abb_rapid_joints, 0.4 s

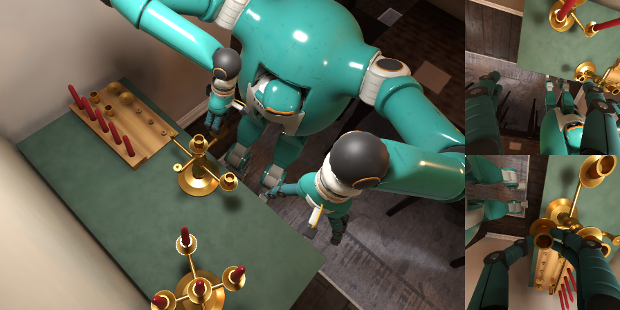R joints 121 62 -88 138 -74 74 -83, 292 -101 255, 1 0 -100, 100 3 1, 23, tips 0 -20 146, 12 20 147, -12 20 146. L joints 114 63 -61 84 -73 114 -37, 489 208 443, 0 0 -100, 0 -100 0, 126, tips 0 75 145, 12 -74 147, -12 -74 147. Torso joints 458. Base. Camera 746 138 1014, -44 -17 -88, -52 85 10
T_ROB_R: MoveAbsJ [121.1,61.7,-87.6,137.9,-73.8,73.9,-83.2], vmax, fine, tool0;
T_ROB_R: g_MoveTo 22.9;
T_ROB_R: Set_thumb [0.0,-20.1,145.7];
T_ROB_R: Set_index [11.5,20.0,146.7];
T_ROB_R: Set_middle [-11.5,19.8,146.4];
T_ROB_L: MoveAbsJ [114.2,62.8,-60.8,84.0,-72.9,114.2,-37.4], vmax, fine, tool0;
T_ROB_L: g_MoveTo 126.1;
T_ROB_L: Set_thumb [0.0,75.1,145.4];
T_ROB_L: Set_index [11.5,-74.1,146.5];
T_ROB_L: Set_middle [-11.5,-74.1,146.5];
Set_torso [458.0];
Set_base [0.0,0.0,0.0];

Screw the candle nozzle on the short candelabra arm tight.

T_ROB_R: MoveAbsJ [124.2,61.3,-91.1,137.7,-73.2,71.6,-42.8], vmax, fine, tool0;
T_ROB_R: g_MoveTo 5.5;
T_ROB_R: Set_thumb [0.0,-10.4,142.2];
T_ROB_R: Set_index [11.5,12.7,144.4];
T_ROB_R: Set_middle [-11.5,12.2,144.1];
Set_base [0.1,-0.1,0.0];
